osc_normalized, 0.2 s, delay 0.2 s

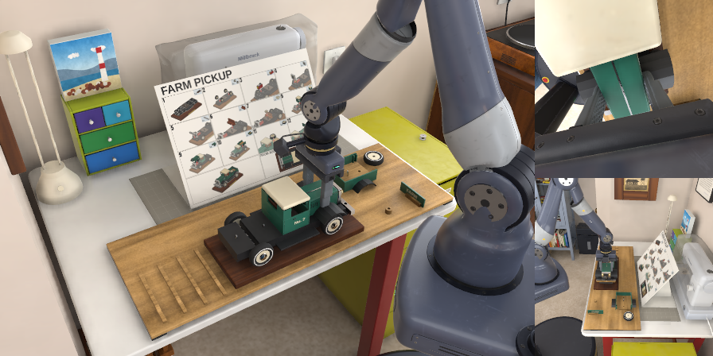R 392 -107 110, 0 0 -100, 81 -59 0, 52. Camera 149 732 822, 31 -73 -61, -92 -39 0

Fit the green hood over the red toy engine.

[0.000, 0.000, 0.000, 0.000, 0.000, 0.000, 0.28]
